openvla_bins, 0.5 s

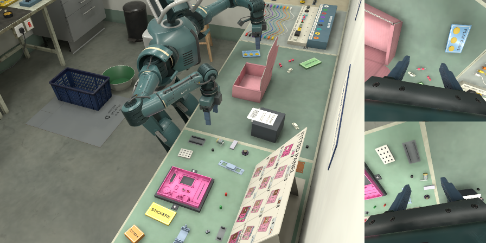R 122 -23 1415, 13 75 65, 41 -64 65, 70. L 402 -414 1820, 20 73 65, 22 -68 70, 70. Base. Camera 1082, -6 -74 -67

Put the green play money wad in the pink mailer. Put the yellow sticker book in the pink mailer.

77 202 67 127 130 131 163 233 115 147 126 98 67 163 128 128 128
